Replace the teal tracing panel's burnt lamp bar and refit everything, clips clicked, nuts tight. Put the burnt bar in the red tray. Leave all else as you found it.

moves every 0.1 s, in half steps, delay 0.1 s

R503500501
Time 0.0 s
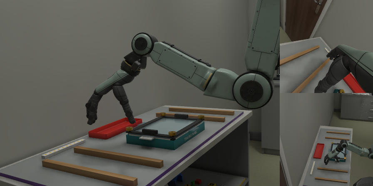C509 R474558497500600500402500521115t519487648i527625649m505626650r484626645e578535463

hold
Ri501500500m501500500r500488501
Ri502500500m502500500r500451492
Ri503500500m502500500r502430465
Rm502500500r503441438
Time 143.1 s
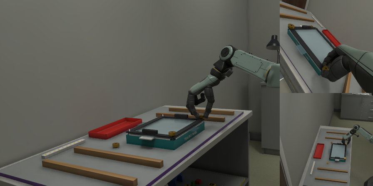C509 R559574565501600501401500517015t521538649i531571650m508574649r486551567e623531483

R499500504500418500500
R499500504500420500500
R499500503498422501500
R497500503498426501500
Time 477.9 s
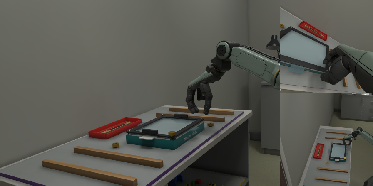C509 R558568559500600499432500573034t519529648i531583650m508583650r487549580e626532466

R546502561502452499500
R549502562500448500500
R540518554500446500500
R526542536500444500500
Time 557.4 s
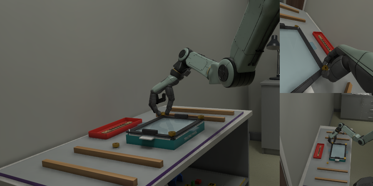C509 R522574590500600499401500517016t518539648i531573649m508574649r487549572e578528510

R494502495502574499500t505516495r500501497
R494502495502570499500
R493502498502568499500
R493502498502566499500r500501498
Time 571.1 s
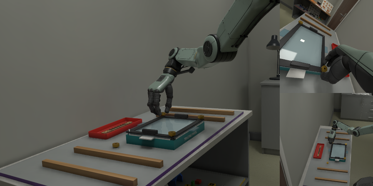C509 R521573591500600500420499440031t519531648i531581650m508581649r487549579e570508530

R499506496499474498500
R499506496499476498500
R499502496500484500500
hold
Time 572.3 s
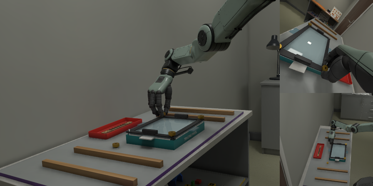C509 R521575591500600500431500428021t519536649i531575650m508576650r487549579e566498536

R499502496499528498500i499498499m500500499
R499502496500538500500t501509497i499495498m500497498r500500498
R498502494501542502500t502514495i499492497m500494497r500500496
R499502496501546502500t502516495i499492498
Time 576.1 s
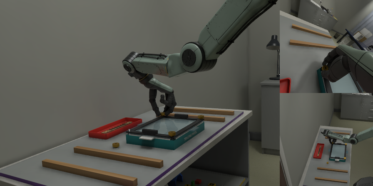C509 R521575590500600500596500527016t519538648i531573650m508574649r487551567e547514511

R497502499500492500500t500500499i500501500m500501500
R497500497500482500500t501500500
R497498497500468500500t501498500i500503500m500503500
R497494499500452500500t501494500i500508499m500506499r500499503
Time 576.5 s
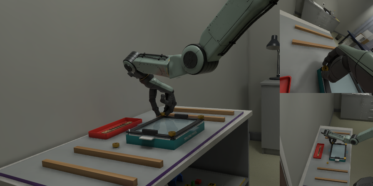C509 R521574590500600500594500534020t518537648i530575650m507576650r487551567e549516509

R497492499500440500500i500507500m500507500r500497507
R499490496500432500500i500504500m501504500r500498509
R499490496502426499500m501500501r500498507
R499492496502424499500r500500505
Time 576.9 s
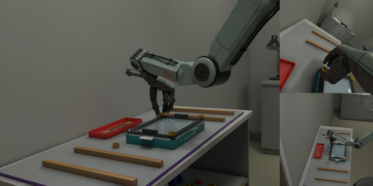C509 R521572590500600499571501571032t519531648i530582650m508583649r487549573e557527500

R499498496500424500500r500500503
R499502498500426500500r500500502
R499504498501428502500
R499504498501430502500r500500501
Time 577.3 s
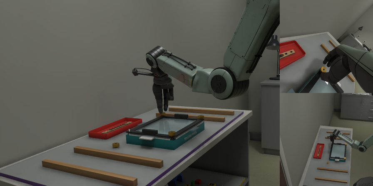C509 R521570590501600499520500598032t519531648i530582650m508581650r487548579e568535492

R499504498501432502500
R499504498501434502500
R497504499501434502500
R499504498498434501500
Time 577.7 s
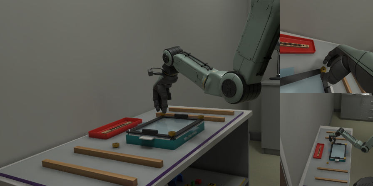C509 R521570590501600501468500595032t519531648i530582650m508581650r487548580e576538490

R500504500498434501500
R498504501499434503500
R498502501499432503500
R499502498498430501500
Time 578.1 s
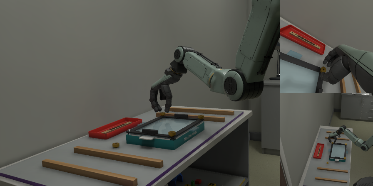C509 R521571590500600501426500567032t519531648i530582650m508581650r487548580e579536495

R499502498498428501500
R500502500497424499500
R498502501496424499500
R497504499496424501500
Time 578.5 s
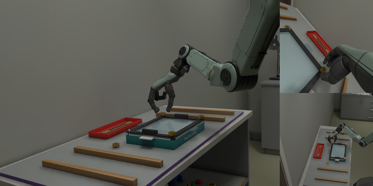C509 R521571590501600502402500517032t519531648i530582650m508581650r487548580e578530508

R499506498498426501500
R499508498497436499500
R497510499497444499500
R499510498497454499500
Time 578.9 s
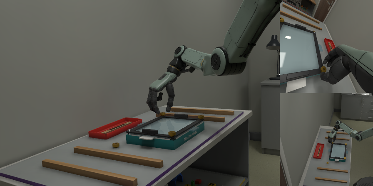C509 R521572590500600501407500464032t519531648i530582650m508581650r487548580e574517523

R499506498500464500500
R497506497500472500500
R497506497499474498500
R499506496499474498500
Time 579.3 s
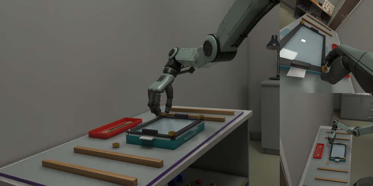C509 R521574590499600500422500438032t519531648i530582650m508581650r487548580e569506531

R499504496500476500500
R499502496500484500500
hold
R500500494
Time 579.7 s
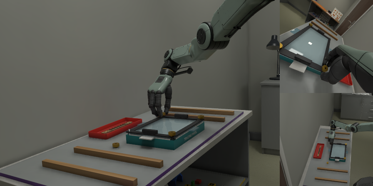C509 R521575591500600500433500425032t519531648i530582650m508581650r487548580e566495538

hold
hold
Ri500498500m500499500
R498500494500504500500t500503501i500495500m500495500
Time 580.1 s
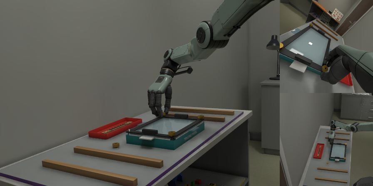C509 R521574590500600500434500425032t519531648i530582650m508581650r487548580e565495538

R498502494500506500500t500507501i500495500m500495500
R501502496500506500500t500504500i500494500m500495500
R499502498502510499500t500505500i500495500m500495500
R499502496502516499500t500503499i500499499m500499499
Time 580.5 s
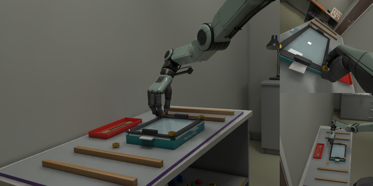C509 R521575591500600500431500428022t519535649i530576650m508576650r487548580e566498537

R499502496500528500500t501508498i500497498m500498498r500500498
R499502496500538500500t502514496i499494498m499495498r500500496
R498502494500542500500t503517495i499492498m499493498
R498502494500546500500r500500496
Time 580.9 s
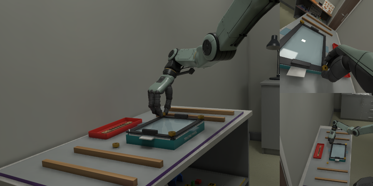C509 R521575591500600500418500443018t519538648i531575649m508574649r487549578e570508530

R498502494500554500500t503517495i499491497m500493497r500500497
R496502495500562500500r500500497
R496502495500570500500r500501497
R496502495500576500500i498492498m500494498r500501497
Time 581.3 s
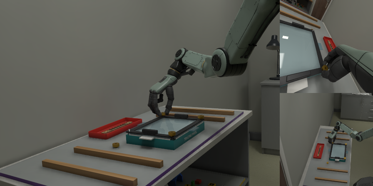C509 R521575591500600500402500480016t518538648i531574649m508573649r487549573e576521518

R496502495502578499500
R496502495502576499500r500501497
R494502495502572499500
R494502495500570500500
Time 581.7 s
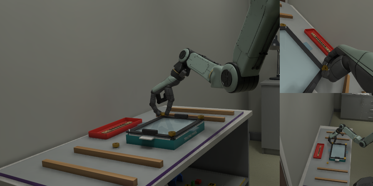C509 R522575590500600500407500538016t518538648i530574650m508573649r487550570e579533503

R494502495500568500500t505517495r500502499
R494502495502564499500
R494502495501562497500
R492502496501562497500
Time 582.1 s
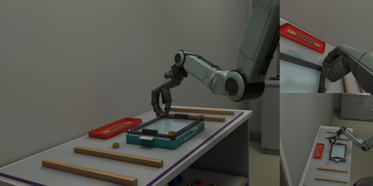C509 R522575590499600499438500579016t518538648i530574650m508573649r487552568e579537492

R492502496501562497500
R493502498502564499500
R493502498499564498500
R491502499499566498500
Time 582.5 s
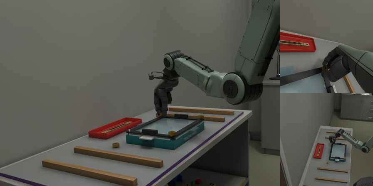C509 R521575590499600500482500598016t519538648i530574650m508573649r487552568e575538489

R491502499501568497500
R492502500501570497500
R492502500499574498500
R492502500499576498500
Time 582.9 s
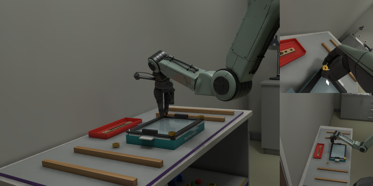C509 R521575590499600500533500595016t519538648i530574650m508573649r487552568e567535492

R492502502499578498500
R494502502499578498500
R494502502499572498500
R494502502497566499500
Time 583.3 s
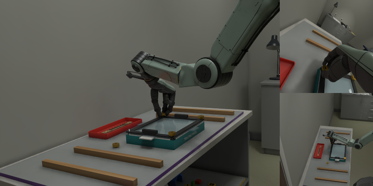C509 R521575590499600501580500560016t519538648i530574650m508573649r487552568e555525502

R496500501497552499500
R496500501499526498500
hold
hold
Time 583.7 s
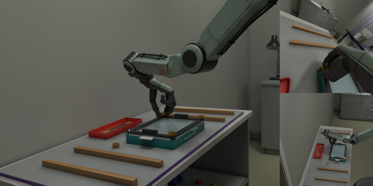C509 R521575590500600501596500527016t519538648i530574650m508573649r487552568e547514511

hold
Rt502510498i499495499m500497499
R496502501498498501500t500501500i500499500m500499500
R496500501500496500500t500499500i500501500m500501500
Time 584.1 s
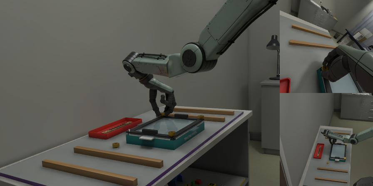C509 R521575590500600500596500527017t519538649i530575650m508573649r487552568e547514511

R496500501500490500500
R496500499500480500500t500500499i500501500m500501500
R496498499500466500500t501500500i500501500m500501500
R497494497499450498500t501496500i500504500m500504500
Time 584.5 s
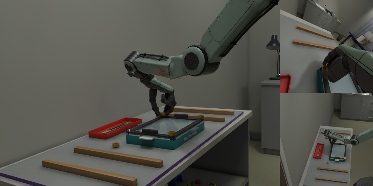C509 R521574590500600500592500538020t518536648i530576650m508575650r487552568e549516509

R497490497500440500500t501495500i500505499m500507499r500498505
R497490497500432500500i500504500m500507500r500497508
R499490498502426499500t500498500m500503500r500497508
R499494498502424499500r500499506
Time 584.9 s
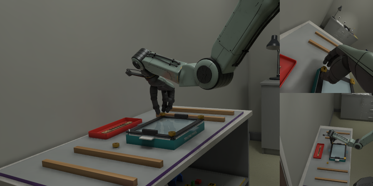C509 R520572590500600499564500577031t519532648i530581650m508582650r487549574e557527500

R499498498500424500500m500499500r500499504
R499502498501426502500
R499504496501428502500r500500502
R499504498501432502500
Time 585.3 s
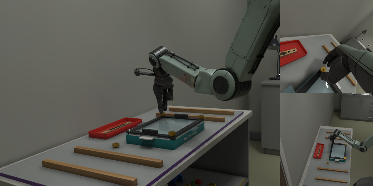C509 R521571590501600500512500599031t519531648i530581650m508582650r487548579e568535492

R499504498501434502500
R499504498500434500500
R498502501501434502500
R499504498499432503500
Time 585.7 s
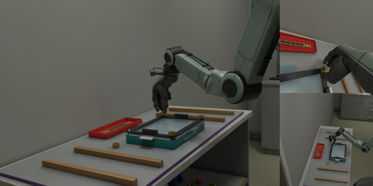C509 R521570590501600501461500592031t519531648i530581650m508582650r487549580e575538490

R499504498498434501500
R500504500498434501500
R498502501498432501500
R497504499498428501500
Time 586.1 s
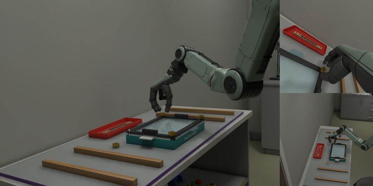C509 R521571590501600501421500561031t519531648i530581650m508582650r487549580e579536496

R498502501496426501500
R500502500496426501500
R500502500498424501500
R499504498498424501500
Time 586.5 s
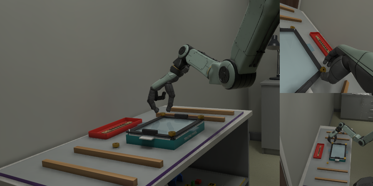C509 R521571590500600501400500509031t519531648i530581650m508582650r487549580e578529508

R499504498497428499500
R497508499497438499500
R497510499498444501500
R499510498498454501500
